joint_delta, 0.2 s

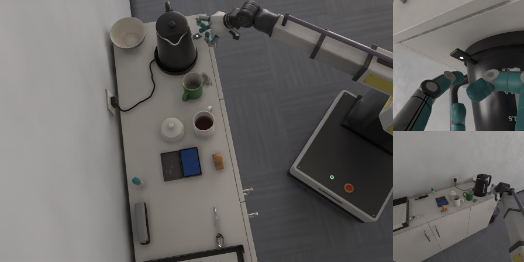R joints 83 139 135 11 -45 -75, 190 -877 75, 22 -68 -70, 93 -7 36, 10, tips 0 0 147, 17 10 108, -17 10 109. Torso joints 566. Camera 832 -380 1279, -22 -21 -95, -58 81 -4

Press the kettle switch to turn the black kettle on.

R508473473526539476500t500500500i500500501m500500500
